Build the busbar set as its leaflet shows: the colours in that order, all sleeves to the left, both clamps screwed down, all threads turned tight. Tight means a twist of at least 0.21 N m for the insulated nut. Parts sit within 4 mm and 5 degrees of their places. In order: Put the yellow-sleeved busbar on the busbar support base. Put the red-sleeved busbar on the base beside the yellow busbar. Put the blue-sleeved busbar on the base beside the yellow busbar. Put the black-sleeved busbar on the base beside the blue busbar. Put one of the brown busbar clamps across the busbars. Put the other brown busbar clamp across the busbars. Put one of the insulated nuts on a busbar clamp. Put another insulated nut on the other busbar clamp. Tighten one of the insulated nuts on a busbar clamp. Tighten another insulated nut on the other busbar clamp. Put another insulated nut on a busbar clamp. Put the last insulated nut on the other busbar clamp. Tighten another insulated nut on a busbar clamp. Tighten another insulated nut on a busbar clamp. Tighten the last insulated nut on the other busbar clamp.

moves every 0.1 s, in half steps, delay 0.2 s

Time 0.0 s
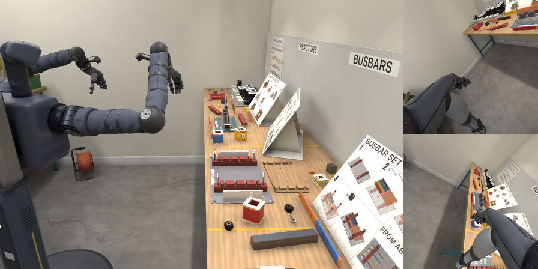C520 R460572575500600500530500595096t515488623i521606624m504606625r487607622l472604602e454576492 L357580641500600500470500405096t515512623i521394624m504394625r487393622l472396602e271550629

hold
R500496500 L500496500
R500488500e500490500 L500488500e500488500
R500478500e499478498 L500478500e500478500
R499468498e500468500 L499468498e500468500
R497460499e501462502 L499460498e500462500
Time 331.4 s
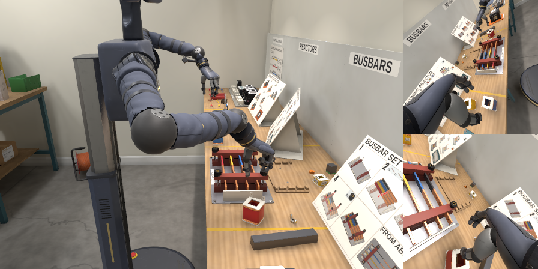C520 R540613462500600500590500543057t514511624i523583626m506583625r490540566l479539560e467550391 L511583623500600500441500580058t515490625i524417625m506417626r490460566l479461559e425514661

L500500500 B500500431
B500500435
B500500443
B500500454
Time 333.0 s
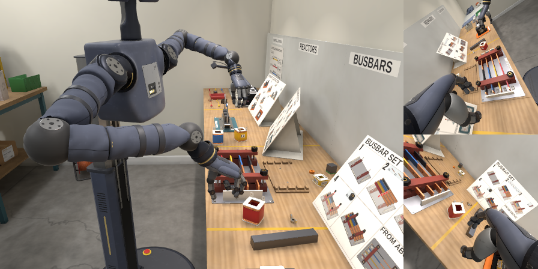C520 R514613437500600500592500539048t515516624i523578626m506578625r490540566l479539560e426552385 L541589584500600500460500592049t516485625i524422625m506422626r490460566l479461559e474520653

R497506577500428500500t501514498i500492499m500493498r500500498l500500498 L539570418500470500500t500491499i499505500m500505499r500500499l500500499
R497504577500428500500t500502500i500497500m500498500r499500500l501500500 L541572417501468497500t500497500i500501500m500501500r500500499l501500500
R497504577500428500500t500497501i500501500m500501501r500500501 L539570418501470497500t501493499i499504499m500504499
R497504577500428500500m500503501r500500501l500500501 L536568425501472497500t500502500i500499500m500499500r500500501l500500501
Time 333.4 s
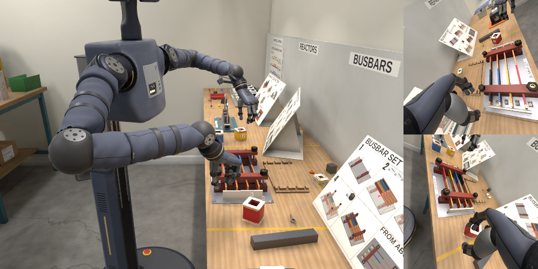C520 R513614452500600499565500576033t516524623i523572625m506573624r490540565l478539559e433558386 L548603569499600499444500583040t515480624i524426626m506426625r490460566l478461559e484541651

R497504577500428500500 L530564437502476499500
R497504577500428500500 L518554462502486499500
R496504580500428500500 L507542486
R496502580500430500500e591520557 L501526497499498498500
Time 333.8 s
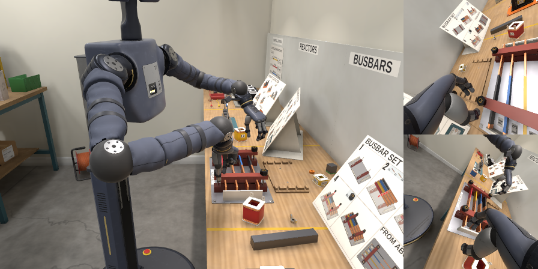C520 R513615470500600499515501599041t515519625i523575625m506575625r490540566l478539560e450566393 L555617554499600500429500570040t515480624i524426625m506425625r490460566l478461560e494568639

R495504578500430500500e591514564
R497508577501430502500e588514573
R498512572501434502500e579512577 L500500500
R499522549500454500500
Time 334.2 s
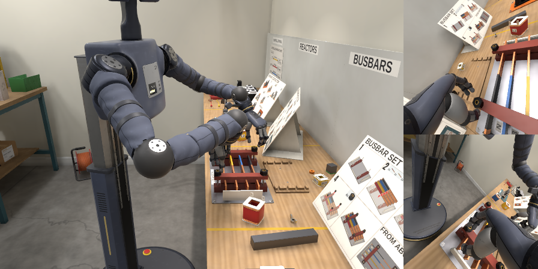C520 R511616487500600500461500592041t515519625i523575625m506575625r490540566l478539560e470571405 L556622553500600499428500569041t515481624i524425625m506425625r490460567l478461560e494572636

R499532527500474500500
R498524511
R498508501502498499500
hold
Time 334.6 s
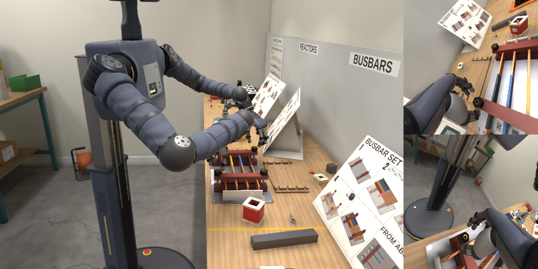C520 R511622497499600500435500576041t515519625i523575625m506575625r490540566l478539560e482574419 L556622553500600499428500569041t515481624i524425625m506425625r490460567l478461560e494572636

R500500500499500498500
hold
hold
hold
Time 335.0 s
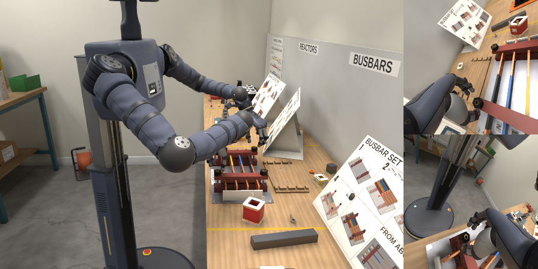C520 R511622497500600500434500575041t515519625i523575625m506575625r490540566l478539560e482574419 L556622553500600499428500569041t515481624i524425625m506425625r490460567l478461560e494572636

hold
R499500498 L501500497
R499500498 L501500497
R499500498
hold
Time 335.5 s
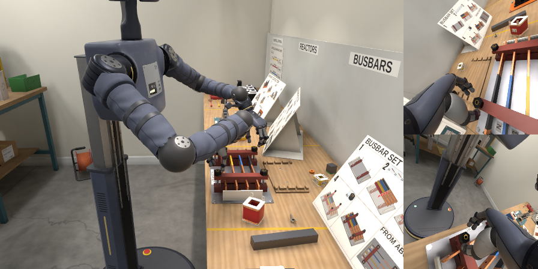C520 R511622497500600500434500575041t515519625i523575625m506575625r490540566l478539560e482574419 L556622552500600499428500569041t515481624i524425625m506425625r490460567l478461560e494572636

hold
R500514500501494502500t500501500i500499500m500499500 L500512500500508500500t500499500i500501500
R500526500501488502500 L501526502500516500500m500501500
R499530503500486500500 L501532502500516500500
R499528503500488500500 L499528503500514500500
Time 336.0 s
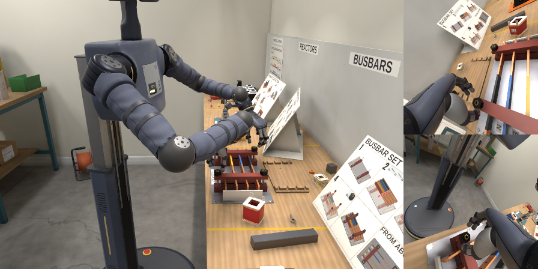C520 R511624496500600500432500573040t515519625i523574625m506575625r490540566l478539560e482575420 L556624552500600500431500572040t515481624i524426625m506425625r490460567l478461560e494572636

R498516501 L499518503500510500500
hold
hold
R500500500 L499498498
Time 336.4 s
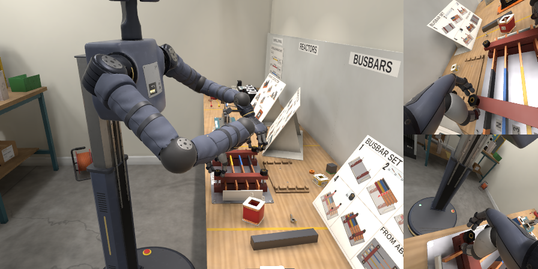C520 R511629497499600500427499569039t515520625i523574625m506574625r490540566l478539560e483577422 L556629553500600500437500578039t515480624i524426625m506426625r490460567l478461560e494573636

Rt500505500i500496500m500496500 Lt500496500i500504500m500504500
R500500500500502500500t500506500i500495500m500495500 L500500500500502500500i500505500
R500500500500504500500t500506500i500495500m500495500 L500500500500504500500t500496500i500505500m500504500
R500500500500502500500t500505500i500495500m500495500 L498500501500500500500t500496500i500505500m500504500
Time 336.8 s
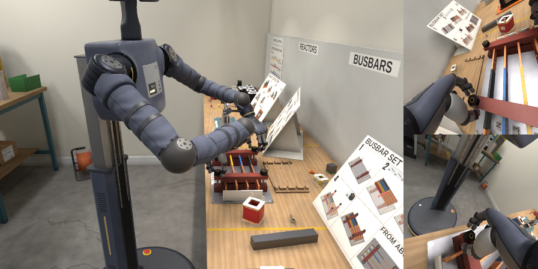C520 R511629497500600500427499569037t515521625i523573625m506573625r490540566l478539560e483577422 L556629553500600500437500578037t515479624i524427625m506427625r490460567l478461560e494573636

R500500500500496500500t500505500i500495500m500495500 L497498499500496500500t500496500i500505500m500504500
Rt500505500i500495500m500495500 Lt500496500i500505500m500504500
Rt499500500i500495500m500497500 L500500500t500496500i500506500m501504500
Ri500495500m500500499 Lt500501500i500501500m501505500
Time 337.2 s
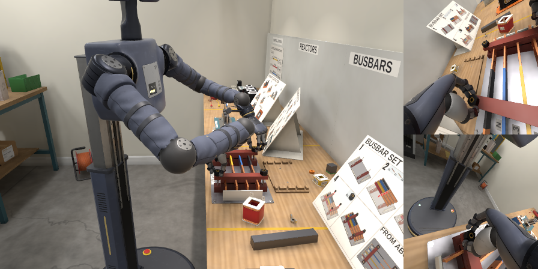C520 R511629497500600500427499569023t516528625i523565625m506566626r490540566l478539560e483577422 L556628553500600500437500578025t515474624i524434626m506433625r490460567l478461560e494573636

Ri500495500m500500499 Lt500493498i499505498m500503499r500500499
Rt500511497i500496498m500495498 Lt502475491i498513495m499510495r500500497l501500498
Rt502527491i498490496m499487496r500500497l501501498 Lt505460482i497521492m499517491
Rt504535486i497485494m499483493 Lt504465485i497519493m499515493r500500497l501500497
